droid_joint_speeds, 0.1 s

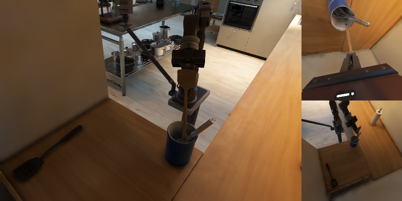R joints -22 -18 2 112 11 39 -3, 439 133 359, 62 40 -67, -43 89 14, 10. Camera 931 341 730, -64 -46 -62, -61 79 5

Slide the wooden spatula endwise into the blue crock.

[-0.26, 0.25, -0.54, 0.24, 0.59, -0.26, -0.58, 1.00]
